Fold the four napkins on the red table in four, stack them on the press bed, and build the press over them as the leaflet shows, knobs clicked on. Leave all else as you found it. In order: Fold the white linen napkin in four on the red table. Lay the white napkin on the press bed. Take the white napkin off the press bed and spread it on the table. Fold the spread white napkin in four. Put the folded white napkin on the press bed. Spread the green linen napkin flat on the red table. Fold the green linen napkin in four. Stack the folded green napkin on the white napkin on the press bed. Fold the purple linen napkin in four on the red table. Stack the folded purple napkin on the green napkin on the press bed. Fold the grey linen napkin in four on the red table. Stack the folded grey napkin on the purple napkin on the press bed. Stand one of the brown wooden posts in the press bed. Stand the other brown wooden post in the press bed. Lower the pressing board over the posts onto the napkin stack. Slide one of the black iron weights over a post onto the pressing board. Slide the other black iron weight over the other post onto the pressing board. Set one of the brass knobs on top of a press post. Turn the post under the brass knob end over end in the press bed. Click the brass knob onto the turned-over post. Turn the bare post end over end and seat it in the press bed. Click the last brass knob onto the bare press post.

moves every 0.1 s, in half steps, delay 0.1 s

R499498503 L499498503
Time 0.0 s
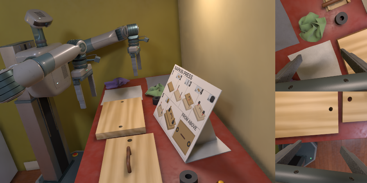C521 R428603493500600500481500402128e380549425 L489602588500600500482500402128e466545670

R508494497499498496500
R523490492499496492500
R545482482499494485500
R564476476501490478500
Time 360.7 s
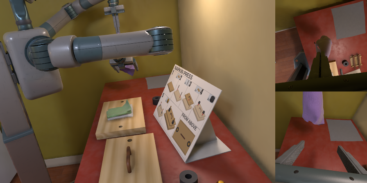C521 R475592576511562578599500486109e517535457 L464540627500600500600500495002e383494647

hold
hold
hold
hold
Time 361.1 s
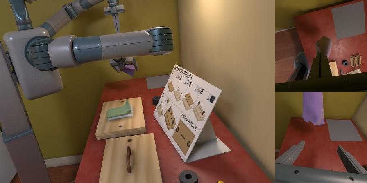C521 R475592576511562578599500486109e517535457 L464540627500600500600500495002e383494647

hold
R497496499502502499500 L500498500500494500500
R496494501502504499493 L504498501500488500500
R492492503504508499500 L507498502500478500500
R491488505506512498487 L511498501500472500500
R490488508506512498500 L511498502500468500500
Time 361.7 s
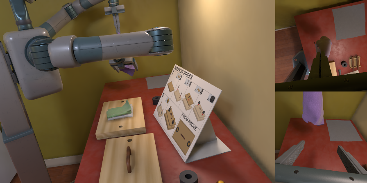C521 R474591576513561578599500483109e517537459 L465540627500600500600500502002e384493646

R489486510508514497482 L511498502500468500500
R489488510508514497500 L511498502500468500500
R489488512508514497494 L512498504502466499500
R492488513506512498500 L512498504502466499500
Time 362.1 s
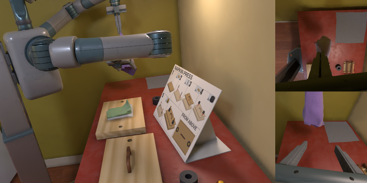C521 R473589578520557579597500475085e516540464 L467540628500600500598500521002e386493645

R492488513506512498495 L512498504502466499500
R494488515506514498500 L511498502499466498500
R494490515508514497495 L513498502499466498500
R495490516508514497500 L513498502500468500500
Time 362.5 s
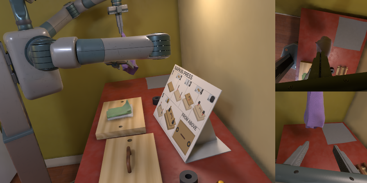C521 R472588580527554579595500468075e515543471 L469540629500600500592500539002e388492644

R495492516508514497494 L513498502500468500500
R498494518508514497500 L511498502500468500500e517492488
R500494517506512498496e492510537 L511498502500466500500
R500496519506514498500e492474549 L511496502500466500500
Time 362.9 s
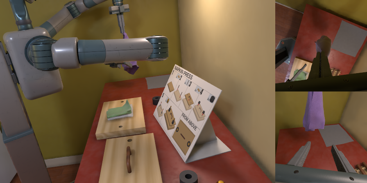C521 R471587584534551579592500461065e514546478 L472541629500600500583500556002e390491643

R501496521506514498496e488434563 L513496502502466499500
R501496523505514496500e486414570 L513496502502466499500
R502496525503514497496e479418573 L512498504502466499500
R502496525503514497500e478446565 L512498504499466498500
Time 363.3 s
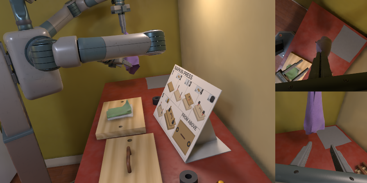C521 R472587587540548578589500454057e511535489 L474540630500600500571500571002e392490641

R503496527503516497496 L511498502499468498500
R502498529503516497500 L511498501500468500500
R502496531503516497496 L513498500500468500500
R502496531503514497500 L513498500500466500500
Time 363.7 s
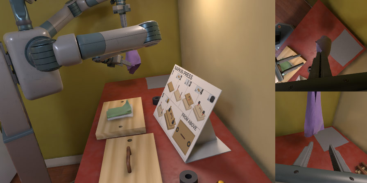C521 R472586592548546575584499446049e507532499 L476540631500600500556500583002e393490640

R501496534506514498496 L513498502500466500500
R500496536506514498500 L511498502500466500500
R500496536505514496497 L511498502500468500500
R502496535503514497500e474502547 L511498501502470499500e514486485
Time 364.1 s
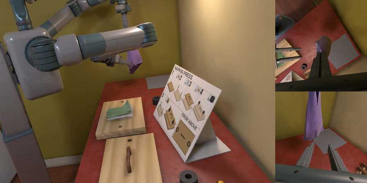C521 R473586599554543572580500440042e503534507 L479540632500600500539500592002e395490638

R500496532503512497500e473492545 L510498499502472499500e513456470
R500496525504510499500e477482538 L510498499502476499500e506440462
R500496517504508499500e481480530 L506494498500482500500e505442460
R499496509 L504494499499488498500
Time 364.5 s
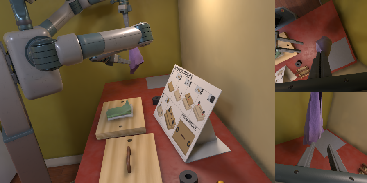C521 R473586604560541569575500434042e499532514 L481541632500600500524500597002e396481634

hold
hold
R500498500
hold
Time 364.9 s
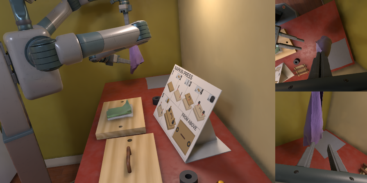C521 R473586605561541568574500433042e498531515 L481540633500600500521500598002e395479632

hold
hold
hold
hold
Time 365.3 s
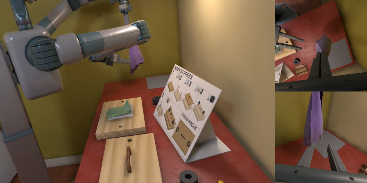C521 R473586605561541568574500433042e498531515 L481540633500600500521500598002e395479632

hold
hold
hold
R499498496
L500498494
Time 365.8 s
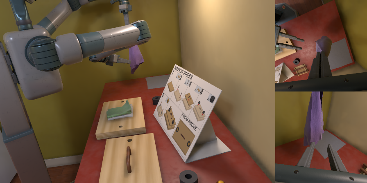C521 R473586605561541568574500433042e498531515 L481540633500600500521500598002e395479632

hold
R499498496
hold
hold
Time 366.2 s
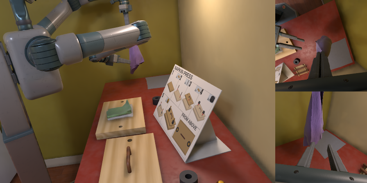C521 R473586605561541568574500433042e498531515 L481540632500600500521500598002e396479632

hold
hold
R505500502500502500497e497494503
R511502509500504500494e496486506 Le509500495
R520504516500506500500e494486508
